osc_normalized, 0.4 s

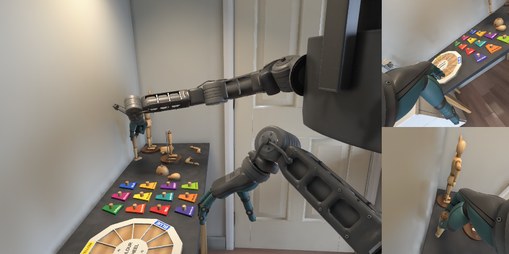R 567 -697 148, 29 -20 -93, -58 -81 -1, 6, tips 15 33 125, 15 63 125, 7 44 64, -10 42 57. L 389 0 136, 0 -2 -100, -90 43 -1, 96, tips 15 12 123, 21 -106 124, 4 -106 125, -13 -107 122. Camera 607 481 524, -26 -92 -28, -96 28 -5

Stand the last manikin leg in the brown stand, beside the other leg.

[-0.275, 0.173, 0.088, -0.022, 0.005, -0.395, 1.00, 0.000, 0.000, 0.000, 0.000, 0.000, 0.000, 0.000, 0.007, -0.010, 0.000, 0.007, -0.009, 0.000, 0.000, 0.000, 0.000, 0.000, 0.000, -1.00, 0.000, 0.000, 0.000, 0.000, 0.000, 0.000, 0.000, 0.000, 0.000, 0.000, 0.000, 0.000]
